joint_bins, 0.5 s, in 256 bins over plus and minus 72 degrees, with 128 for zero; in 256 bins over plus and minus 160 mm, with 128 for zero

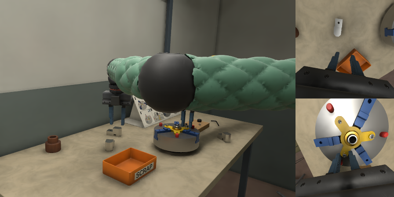R joints 77 25 -83 107 -101 95 165, 691 48 104, 0 1 -100, 99 10 0, 25. L joints 91 52 -93 92 90 -87 -20, 850 351 151, 0 0 -100, -87 -50 0, 35. Torso joints 688. Base. Camera 208 1048 451, 57 -80 -21, -81 -59 5

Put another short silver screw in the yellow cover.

130 128 126 128 130 127 84 46 128 128 128 128 128 128 128 80 128 128 128 128
